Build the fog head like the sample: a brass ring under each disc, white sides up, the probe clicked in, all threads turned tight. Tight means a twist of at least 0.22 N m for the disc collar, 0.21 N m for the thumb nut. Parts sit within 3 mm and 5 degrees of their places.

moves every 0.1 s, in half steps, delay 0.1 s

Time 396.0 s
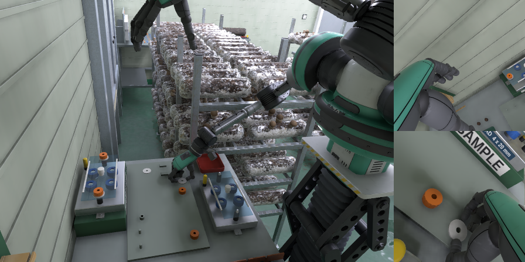C529 R495679465500600500406500465019t517522607i517569608m506544575r490540566l479539560e584600516 L486529396501600500597499522096t515512623i521394624m504394625r487393622l472396602e567510345

Rt501504500i501495500
R500502500i501495500
Rt500500499i500499500
Rt500503499i500497499m500500498r500501499l500500499
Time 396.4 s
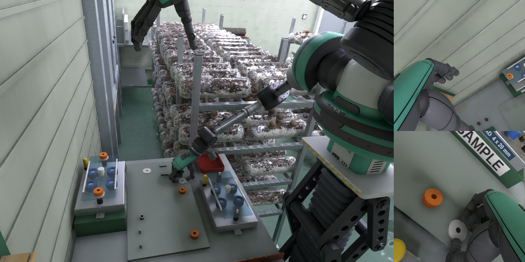C529 R495679465500600500406500465018t517523607i517567608m506544575r490540566l479539560e584600516 L486529396501600500597499522096t515512623i521394624m504394625r487393622l472396602e567510345

Rt500504498i500496498m500500497r500500497l500500497
Rt500504499m500500497
Rm500500497r500500497
Rm500500497r500500497l501500498
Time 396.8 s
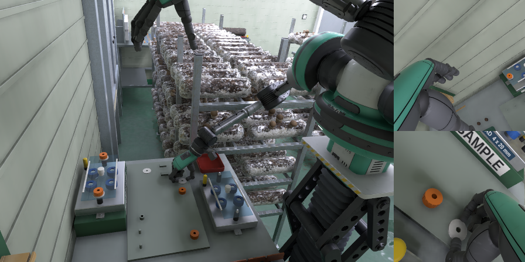C529 R495679465500600500406500465017t517524607i517568608m506544571r490540563l479539557e584600516 L486529396501600500597499522096t515512623i521394624m504394625r487393622l472396602e567510345

Rm500500497r500500497l501501498
hold
Rm500500497r500501497l500500498
R500496500500496500500
R500492500500488500500m500500497l500501498
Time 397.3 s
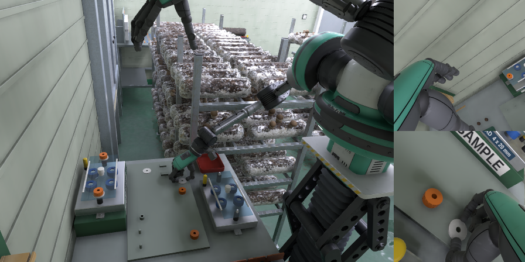C529 R496679465500600500407500464016t517524607i517567608m506544567r490541559l479540554e584599516 L486529396501600500597499522096t515512623i521394624m504394625r487393622l472396602e567510345

R500480498500478500500
R502466498500468500500t499502499m500501498r499501499l500501499
R509452491500460500500
R518442482500458500500
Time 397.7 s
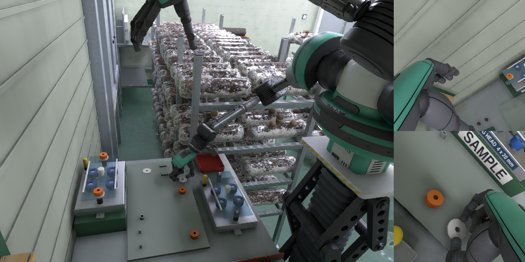C529 R496673464500600500417500445017t517524607i517567608m506545564r490541558l478541552e580591521 L485529396501600500597499522096t515512623i521394624m504394625r487393622l472396602e567510345

R530438469500458500500
R539440459500458500500
R549450450500458500500
R551458444498460500500
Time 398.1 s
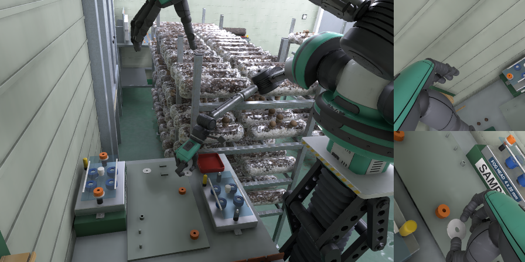C529 R502662458499600501434500425017t517524607i517567608m506545564r490541558l478541552e578583526 L485529396501600500597499522096t515512623i521394624m504394625r487393622l472396602e567510345

R554468442498460498500
R556476438500458498500
R556482437500458500500
R558486437500460500500
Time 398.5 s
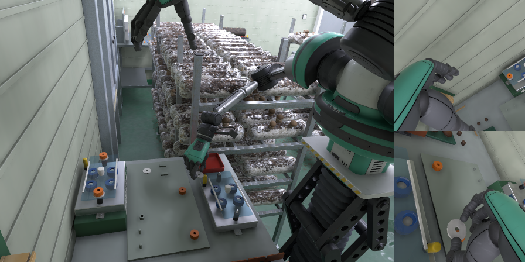C529 R513656445500600501459500409017t517524607i517567608m506545564r490541558l478541552e576583525 L486529396501600500597499522096t515512623i521394624m504394625r487393622l472396602e567510345

R558490439500460500500
R558494439500458498500
R558496437500458498500
R558500437498460500500
